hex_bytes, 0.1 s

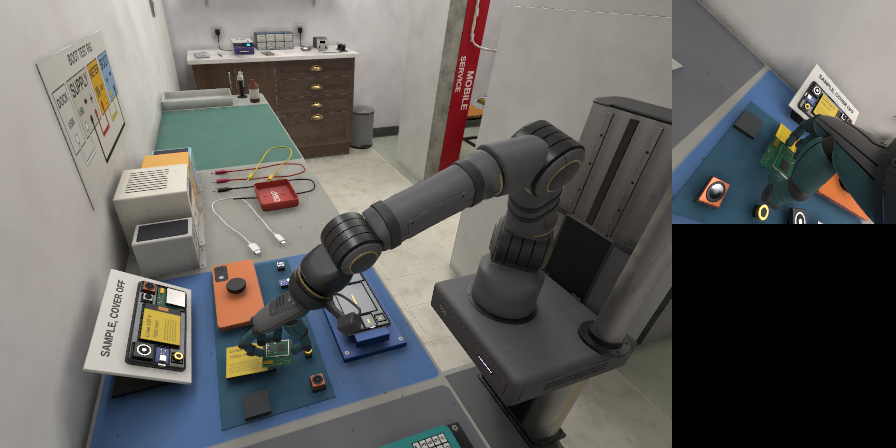R -83 466 364, 0 100 -1, -99 0 -10, 25, tips 13 13 91, 14 64 92, 6 37 55. Base. Camera 503, 1 54 84, 100 -1 0

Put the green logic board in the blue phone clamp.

76E7B87F27FD8038F3E13800800800800800800800800800800800800
